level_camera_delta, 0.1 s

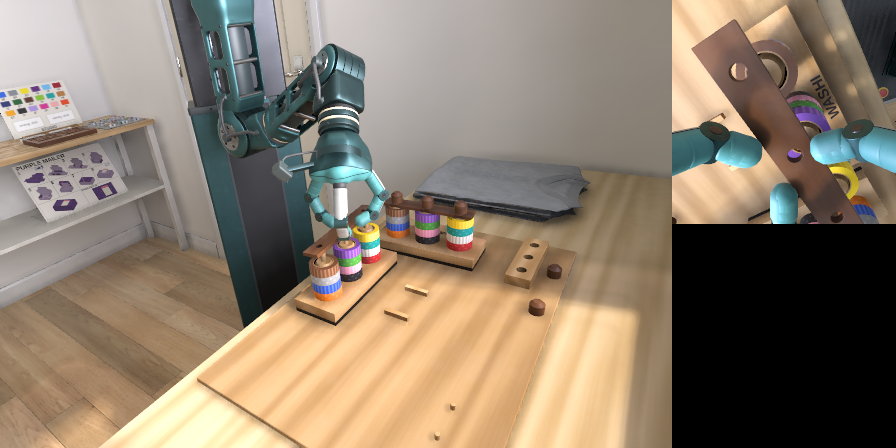R -12 310 587, 0 100 -1, 10 1 99, 34, tips 0 -25 136, 24 14 137, -20 12 135. Base. Camera 436, -4 45 89, 100 10 0

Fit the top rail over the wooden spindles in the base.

R501507513501499499485t500501499i493496496m504498498 B500500500
